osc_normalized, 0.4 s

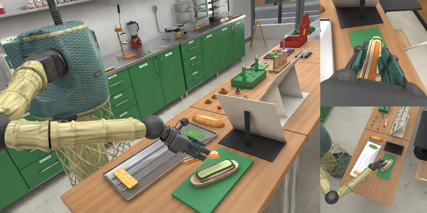R 830 -256 133, 57 42 -70, 60 -80 0, 35. Base. Camera 1084 -944 708, -45 78 -43, 89 41 -19

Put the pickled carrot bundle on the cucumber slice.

[0.268, 0.022, -0.106, 0.005, 0.003, 0.204, 0.39, 0.000, 0.000, 0.000]
